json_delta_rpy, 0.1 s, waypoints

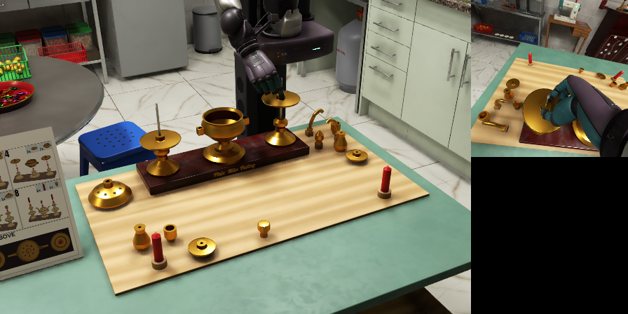R 418 -181 187, 9 42 -90, 98 -19 1, 9, tips 15 29 124, 15 60 126, 6 45 63, -10 43 56, -22 42 51. Base. Camera 1683 -828 809, -80 32 -50, 39 92 -3

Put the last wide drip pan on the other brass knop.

{"arm": {"position": {"x": -0.3, "y": -0.1, "z": -42.2}, "rotation": {"roll": -0.6, "pitch": 0.8, "yaw": 0.0}, "grip": 0.00, "thumb": {"thumb_x": 2.1, "thumb_y": 17.1, "thumb_z": -5.1}, "index": {"index_x": 2.6, "index_y": -16.8, "index_z": -6.0}, "middle": {"middle_x": -0.1, "middle_y": 0.0, "middle_z": -0.1}, "ring": {"ring_x": -0.1, "ring_y": 0.1, "ring_z": -0.3}, "little": {"little_x": 0.3, "little_y": 0.1, "little_z": 0.1}}, "base": {"forward": 0.0, "left": 0.9, "turn_left": 0.0}}
